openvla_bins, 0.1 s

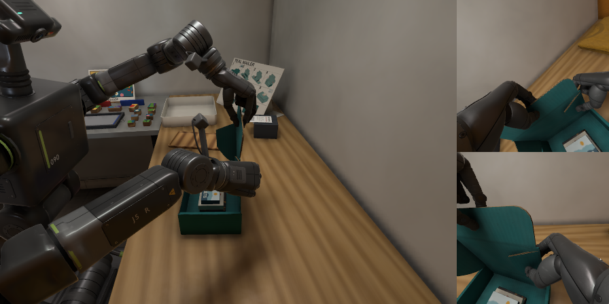R 33 63 622, 1 24 97, 100 -1 -1, 2, tips 16 32 122, 21 48 124, 6 49 124, -10 43 56, -22 42 51. L 31 -78 639, 5 86 50, -100 0 9, 0, tips 16 -40 124, 26 -53 126, 7 -51 124, -10 -43 56, -22 -41 51. Base. Camera 539, -1 -86 -51

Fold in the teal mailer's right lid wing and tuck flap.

128 128 128 128 128 128 0 128 128 128 128 128 128 128 128 128 128 128 128 128 128 128 125 128 128 126 135 116 1 128 129 129 128 128 128 128 127 129 128 128 128 128 128 128 128 128 128
